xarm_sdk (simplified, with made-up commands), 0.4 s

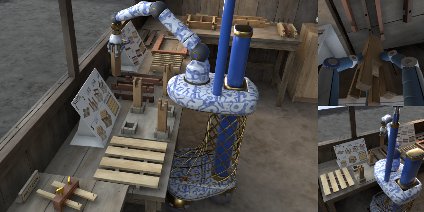R 623 -230 989, 8 -7 -99, 69 73 0, 46, tips 0 -28 145, 29 14 146, -29 14 146. Base. Camera 37 1700 1816, 12 -84 -53, -99 -16 3
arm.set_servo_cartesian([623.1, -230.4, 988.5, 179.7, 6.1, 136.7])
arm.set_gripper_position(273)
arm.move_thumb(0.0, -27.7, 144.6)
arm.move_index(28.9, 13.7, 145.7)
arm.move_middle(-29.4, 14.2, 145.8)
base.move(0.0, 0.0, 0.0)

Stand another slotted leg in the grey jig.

arm.set_servo_cartesian([583.5, -136.2, 996.0, 179.6, 5.4, 128.1])
arm.set_gripper_position(185)
arm.move_thumb(0.0, -17.2, 140.8)
arm.move_index(7.1, 6.5, 136.8)
arm.move_middle(-7.6, 5.3, 137.0)
base.move(-0.1, 0.1, 0.0)
